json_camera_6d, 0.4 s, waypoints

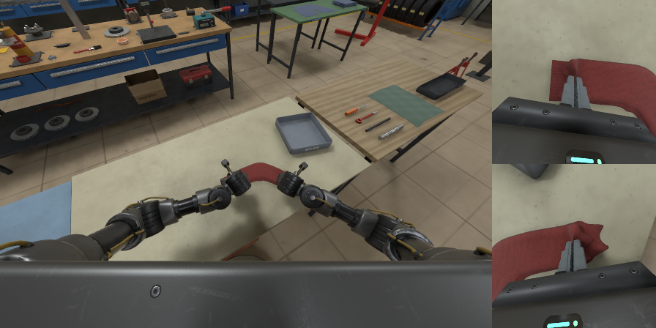R 211 84 790, 27 7 96, 88 40 -27, 3. L -65 77 794, -18 5 98, 95 -27 18, 3. Base. Head 0 55. Camera 1563, 0 -57 -82
{"right": {"position": [0.211, 0.084, 0.790], "rotation": [0.398, -0.916, -0.049, 0.877, 0.395, -0.274], "gripper": 0.003}, "left": {"position": [-0.065, 0.077, 0.794], "rotation": [-0.274, -0.962, 0.000, 0.945, -0.270, 0.183], "gripper": 0.003}, "base": [0.000, 0.000, 0.000], "head": [-0.001, 0.961]}

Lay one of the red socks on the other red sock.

{"right": {"position": [0.212, 0.090, 0.797], "rotation": [0.395, -0.917, -0.061, 0.877, 0.396, -0.272], "gripper": 0.017}, "left": {"position": [-0.067, 0.083, 0.801], "rotation": [-0.275, -0.961, 0.000, 0.945, -0.270, 0.184], "gripper": 0.017}, "base": [0.000, 0.000, 0.000], "head": [-0.001, 0.961]}
